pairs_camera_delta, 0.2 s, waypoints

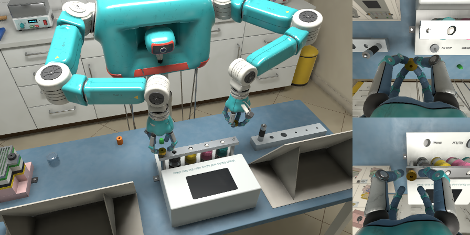R -48 88 902, 2 76 66, 86 33 -40, 44, tips 0 -28 123, 28 0 123, 0 29 123, -29 0 123. L 215 18 1015, 3 76 65, -51 57 -64, 17, tips 0 15 120, 16 0 120, 0 -15 120, -15 0 120. Base. Camera 838, -2 -76 -65

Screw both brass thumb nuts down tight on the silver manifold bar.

R: position x=+0 y=+0 z=+0 grip=+1 thumb thumb_x=+0 thumb_y=+0 thumb_z=+0 index index_x=+0 index_y=+0 index_z=+0 middle middle_x=+0 middle_y=+0 middle_z=+0 ring ring_x=+0 ring_y=+0 ring_z=+0 | L: position x=-9 y=+6 z=-47 rotation rx=-0.1 ry=+0.0 rz=+0.0 grip=-14 thumb thumb_x=+0 thumb_y=-25 thumb_z=-18 index index_x=-35 index_y=+0 index_z=-30 middle middle_x=+0 middle_y=+35 middle_z=-29 ring ring_x=+36 ring_y=+0 ring_z=-31 | base forward=+0 left=+0 turn_left=+0.0
